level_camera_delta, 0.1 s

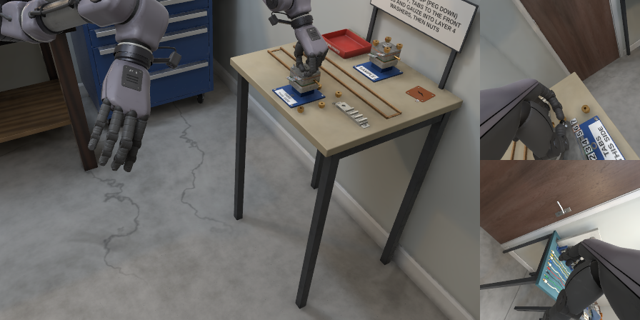R -197 506 606, -44 87 -24, 33 -10 -94, 96, tips 15 -12 123, 26 105 124, 5 106 125, -16 106 122, -40 102 103. L 215 706 1189, -1 100 -4, -54 3 84, 1, tips 15 -34 109, 21 -54 110, 5 -45 63, -12 -42 56, -28 -39 51. Base. Camera 797, 2 66 75, 100 -3 0

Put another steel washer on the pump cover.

Rt500500500 L500500500500500500499t502493497i500506496m500500500r500501500l500500500 B500500500
